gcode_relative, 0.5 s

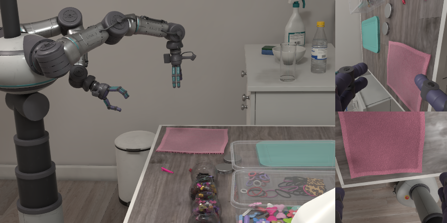R 474 -196 969, 4 -5 -100, -74 -67 1, 83, tips 0 -50 96, 8 49 97, -8 49 97. L 269 -147 928, 53 -69 -50, -31 39 -87, 43, tips 0 28 96, 8 -27 97, -8 -27 97. Camera -697 -1644 1491, 58 75 -32, 78 -62 -4

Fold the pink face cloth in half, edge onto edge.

T1 G91 G1 X-0.3 Y-0.1 Z-38.6
T2 G91 G1 X0.0 Y0.0 Z-38.7 A0.0 B0.0 C0.0 S43.4
